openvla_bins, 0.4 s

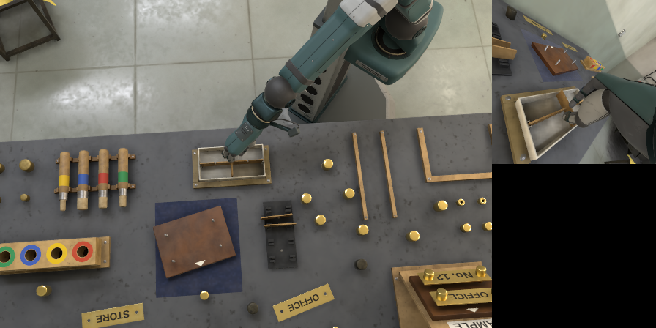R -25 -22 1201, -13 36 92, -78 54 -32, 5, tips 15 32 124, 15 61 125, 7 43 74. Base. Camera 1207, 1 -27 -96

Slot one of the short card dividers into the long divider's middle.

127 130 135 128 128 128 17 128 128 128 127 129 128 128 128 128 128 128 128
